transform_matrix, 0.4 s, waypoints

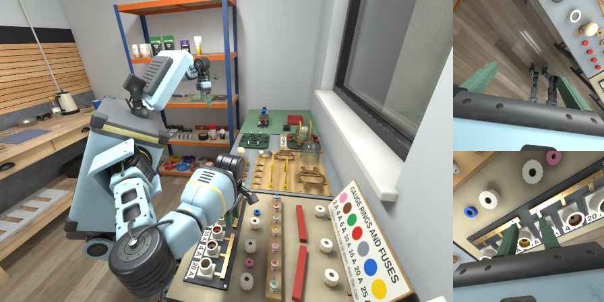R 340 -407 936, -1 0 -100, -79 -61 1, 38. L 479 282 1157, 0 0 -100, 0 -100 0, 110. Base. Camera 164 -874 1461, 30 83 -47, 93 -37 -6
right matrix: 0.614 -0.789 -0.009 0.340 -0.789 -0.614 -0.003 -0.407 -0.003 0.008 -1.000 0.936; gripper: 0.038
left matrix: 1.000 0.002 0.000 0.479 0.002 -1.000 0.000 0.282 0.000 0.000 -1.000 1.157; gripper: 0.110
base: 0.000 0.000 0.000

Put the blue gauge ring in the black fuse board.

right matrix: 0.613 -0.790 -0.002 0.462 -0.790 -0.613 0.001 -0.351 -0.002 0.001 -1.000 0.916
left matrix: 1.000 0.002 0.000 0.479 0.002 -1.000 -0.001 0.282 0.000 0.001 -1.000 1.157
